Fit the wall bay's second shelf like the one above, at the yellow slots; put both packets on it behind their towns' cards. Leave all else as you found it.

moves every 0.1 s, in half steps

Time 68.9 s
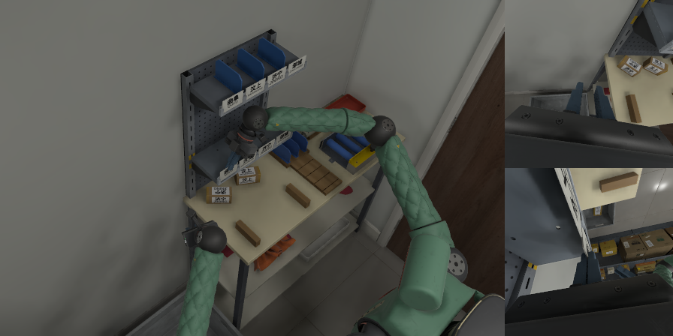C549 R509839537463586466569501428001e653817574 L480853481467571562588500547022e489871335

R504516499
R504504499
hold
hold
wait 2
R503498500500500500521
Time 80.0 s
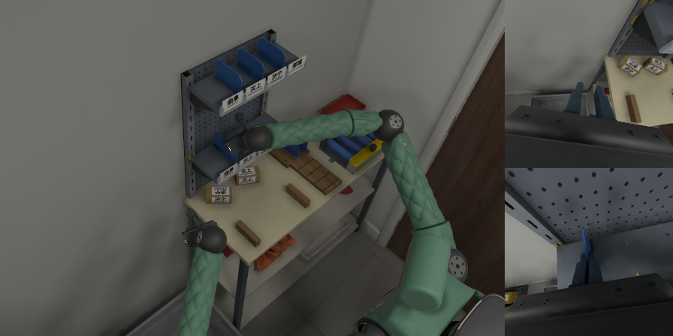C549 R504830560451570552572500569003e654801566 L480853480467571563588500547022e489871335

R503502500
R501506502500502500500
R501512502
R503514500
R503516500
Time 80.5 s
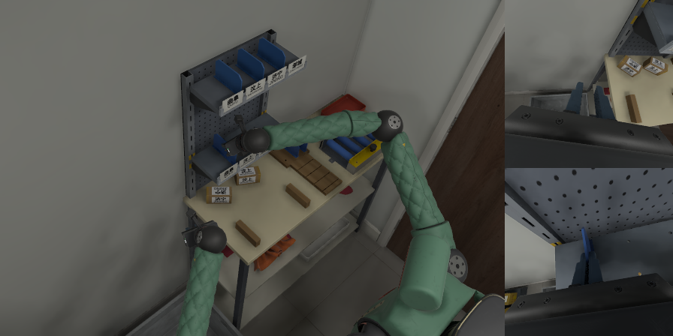C549 R504833560451570552573500568003e653802566 L480853481467571562588500547022e489871335

R501516502
R500520503
R500520503
R500520503
hold
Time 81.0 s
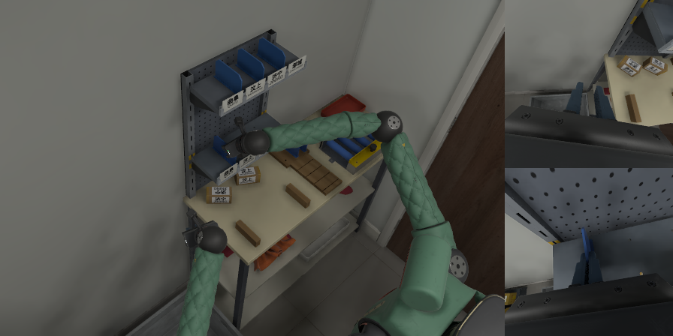C549 R504834560451570552573500568003e653804567 L480852480467570563588500547022e489871335

R500512503
R501504502
hold
R503502500
hold
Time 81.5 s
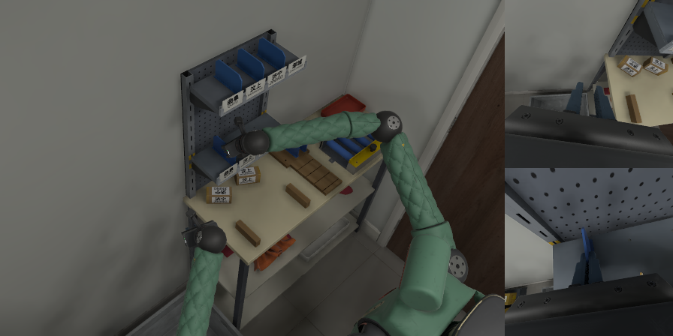C549 R504834560451570552573500568003e653804566 L480853481467571562588500547022e489872335

hold
R504502502500500500523
hold
hold
R503498500
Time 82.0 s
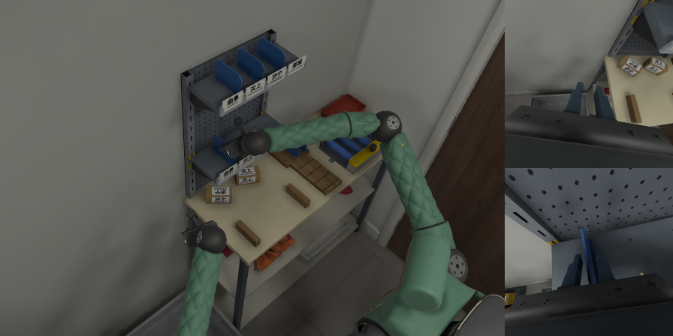C549 R504836561451570552573500568026e653804567 L480853481467571562588500547022e489871335

R506492495
R520474483e498490491
R536456468e510478490
R550440453e517472490
R563434451e527470492
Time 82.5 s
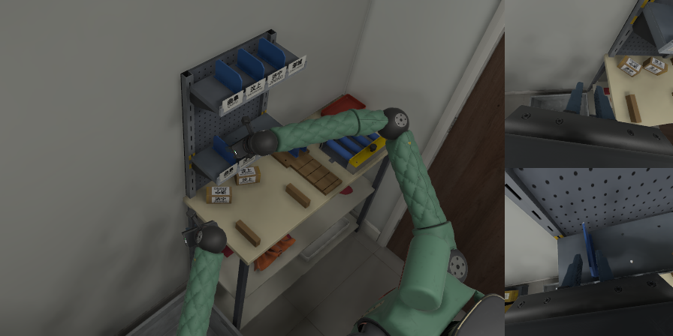C549 R511826553451570552573500569026e658798565 L480852480467571563588500547022e489871335

R582456469e546482508
R598484491e565496524
R608502507e576506531
R610506510e582512533
R610508510499500498500e581516532
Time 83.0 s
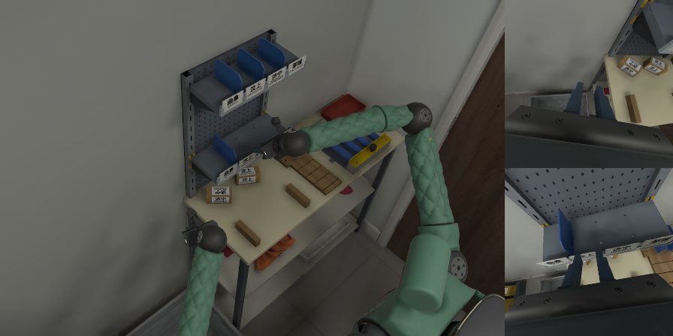C549 R537823551451570552573500569026e679795570 L480853481467571562588500547022e489872336

R608512511e583518531
R604522522e581526532
R598532534e582536533
R587544547e578546534
R577552553e570552533
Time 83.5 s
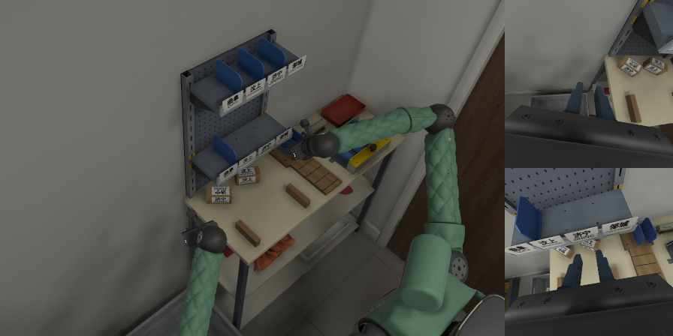C549 R563832559451570552573500569026e704802578 L480853481467571563588500547022e489872335

R569556559e566554531
R565560561499500498500e566556528
R564560559e565558524
R565560561e568560521
R564560562e568560517
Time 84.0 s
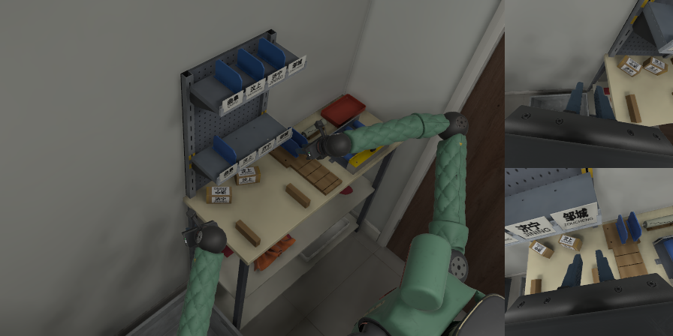C549 R580849575451571552573500569026e725817584 L480853481467571563588500547022e489872335

R564558562e568560514
R564560562e567562510
R564560562e568562507
R561562565e565562504
R552562566e556554501
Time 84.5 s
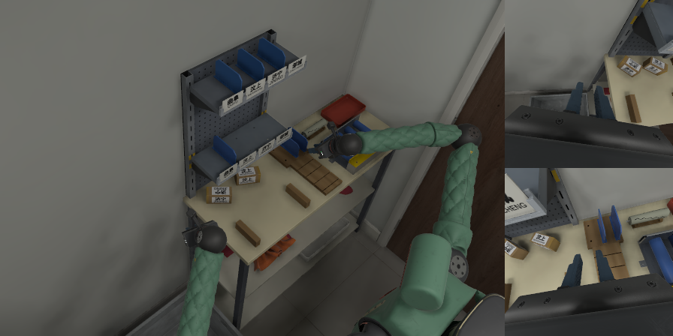C549 R596865592452571552573500569026e745833586 L480853481467571563588500547022e489872335

R530562570
R505560576
R476558578
R456550575e453510517
R452542563
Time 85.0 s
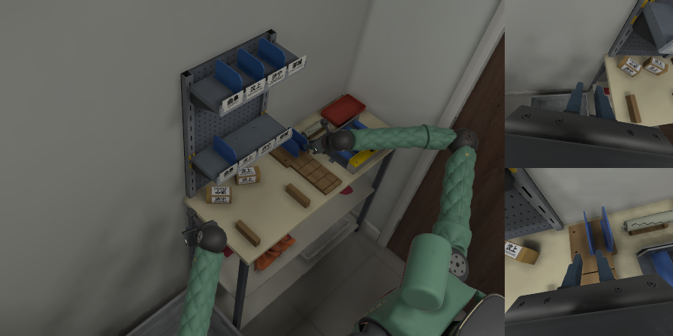C549 R592882613452571551573500569026e746841588 L480853481467571562588500547022e489872335

R461530549
R479514526
hold
hold
hold
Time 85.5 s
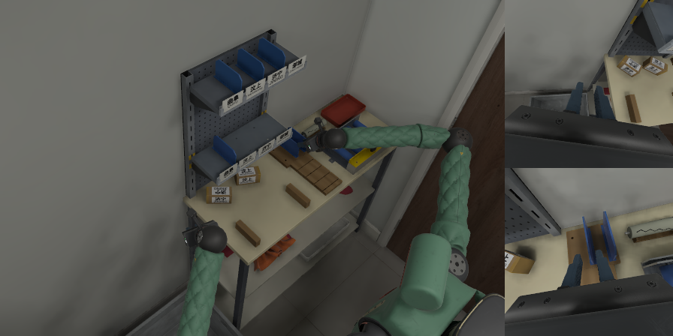C549 R588885617452571552573500569026e741842590 L480852481467571563588500547022e489872335

hold
hold
hold
R500496500
hold
hold
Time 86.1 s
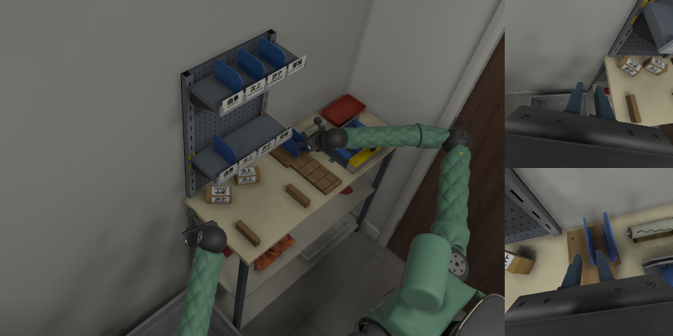C549 R588885618452571552573500569026e741842590 L480853481467571562588500547022e489872335

hold
R486512515
R470528533
R459538543498500501500e445506513
R461536541e444504512
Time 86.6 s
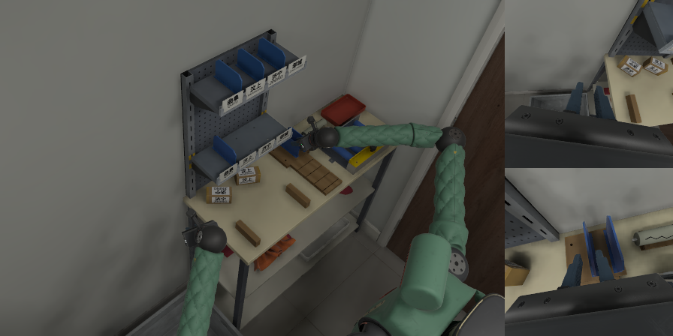C549 R581891625452571551573500568026e735843591 L480853481467571562588500547022e489872335

R466534535
R476528525
R489514516
R496502505
hold
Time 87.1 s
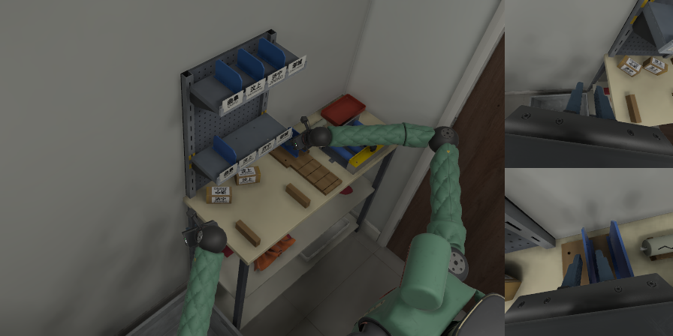C549 R576896630451571551573501568026e729845593 L480853481467571562588500547022e489872335

R502496499500500500474
hold
hold
hold
hold
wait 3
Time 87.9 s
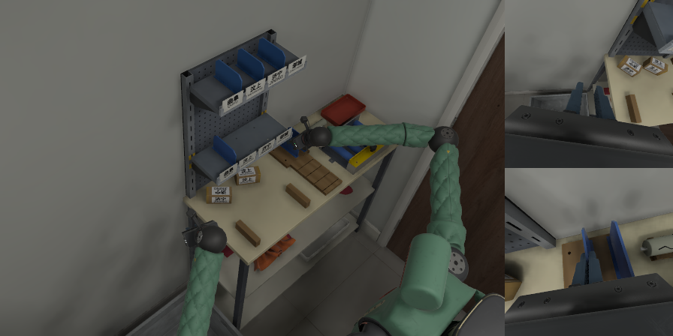C549 R576896630452571551573500568003e729845593 L480853481467571562588500547022e489872335

R505476496
R511454492
R526434475e514478492
R539424456e529474488
R547424440e533478488
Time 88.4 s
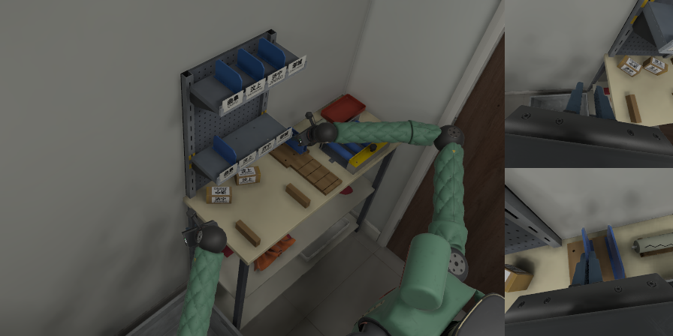C549 R581884625451571551573500568003e734841591 L480853481467571562588500547022e489872335

R549432429e533482488
R548440417e530482487
R543448411
R536448408
R526446411
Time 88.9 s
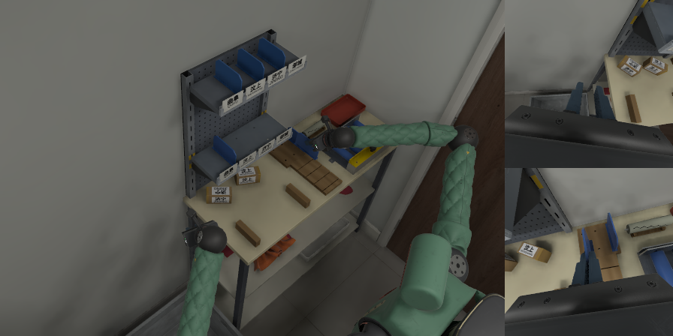C549 R591870605451571551573500568003e744836587 L480853481467571562588500547022e489872335

R505436414e480460493
R485428419e458446494
R466422428e439442495
R454420435e429440495
R449420438e422442493
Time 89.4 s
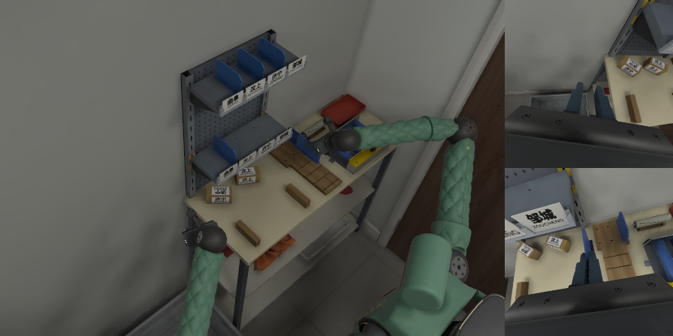C549 R586850582452571551573500568003e735822585 L480853481467571562588500547022e489872335

R452422439e424442489
R452420439e424442485
R451420441e426442481
R444426445e419446478
R435430449e410448477
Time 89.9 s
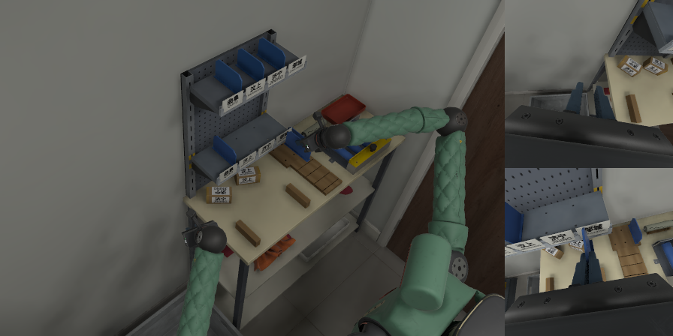C549 R573831568452571551573500568003e716806580 L480853480467571562588500547022e489872335

R422442459e402456476
R411456471e396468478
R401470484501500502500e392478479
R398480497e393486480
R400488517e401498484
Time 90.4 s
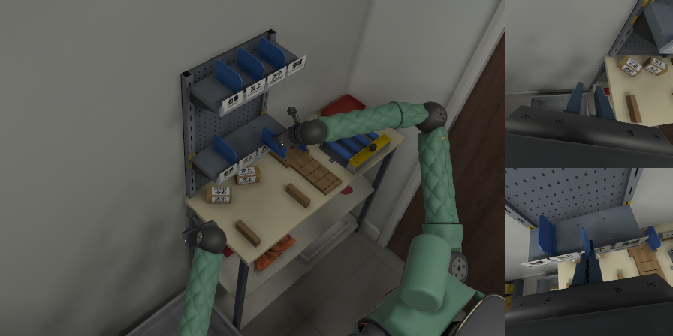C549 R546819560452571551573500568003e691796574 L480853481467571562588500547022e489871335

R404492539e407510489
R415498561502500503500e421520494
R425504571e432526499
R445518561
R467534542
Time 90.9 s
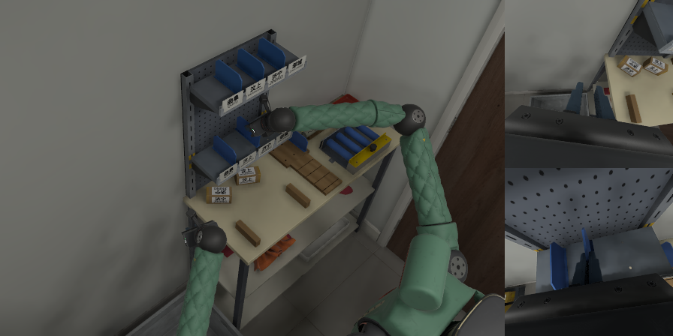C549 R524821574452571552573500568003e673799572 L480853481467571562588500547022e489871335

R487546522
R500546507
R506528501501500502500
R504508499
hold
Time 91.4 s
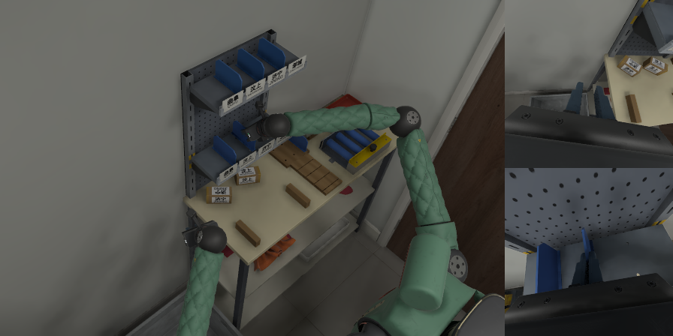C549 R522830577451570552573500568003e672804575 L480853481467571562588500547022e489871335

hold
hold
hold
R506496501
hold
R506496501
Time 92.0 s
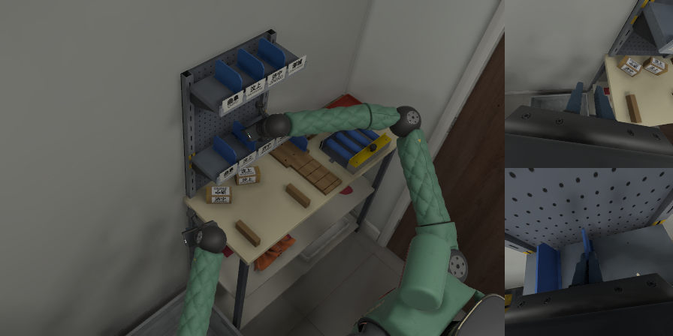C549 R522830577451570552573500568003e672804575 L480853481467571562588500547022e489871335

hold
hold
hold
R503502498
R502506499
R503510500
